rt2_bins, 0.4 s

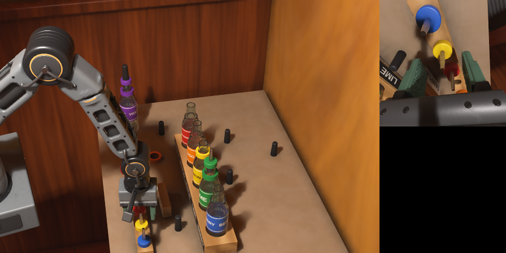R 432 -125 84, 0 0 -100, -94 35 0, 56. Base. Camera 185 -1098 1178, 29 72 -63, 93 -37 0

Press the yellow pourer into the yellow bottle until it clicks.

0 128 128 98 128 128 128 142 128 128 128
